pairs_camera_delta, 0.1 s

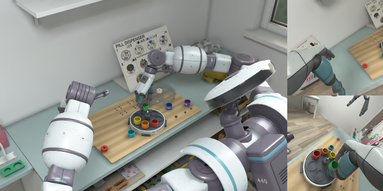R 5 47 1690, 1 81 59, -66 45 -60, 17, tips 21 31 153, 23 81 155, 9 56 79. L -267 118 1289, 0 81 59, 65 45 -61, 119, tips 22 14 152, 30 -130 154, 6 -130 154. Base. Camera 1147, 0 -80 -59

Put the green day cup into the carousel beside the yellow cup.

R: position x=-31 y=+18 z=+1 rotation rx=-0.1 ry=+0.4 rz=+1.0 grip=-15 thumb thumb_x=+1 thumb_y=+9 thumb_z=-2 index index_x=+1 index_y=-9 index_z=-2 middle middle_x=+0 middle_y=+0 middle_z=+0 | L: position x=+0 y=+0 z=+0 rotation rx=+0.1 ry=+0.0 rz=+0.0 | base forward=+0 left=+0 turn_left=+0.0
